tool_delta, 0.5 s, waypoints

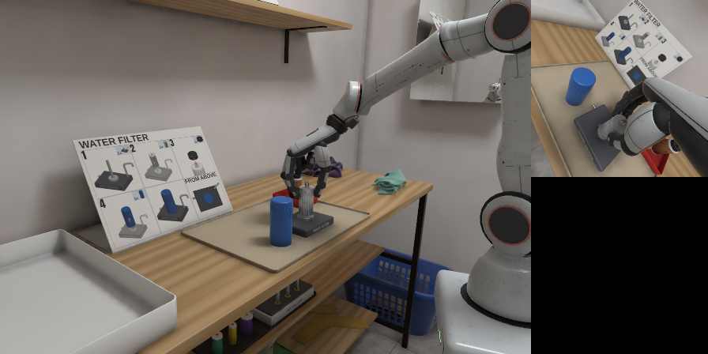R 122 307 1044, 3 100 -1, -98 3 17, 34, tips 21 37 177, 34 92 178, 9 92 178, -14 61 79, -31 60 72. Base. Camera 1240, 0 25 97, 100 -2 0

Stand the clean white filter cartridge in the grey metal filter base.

R500500480500500500506t500497500i500503500m500503500r500500500l501500500 B500500500
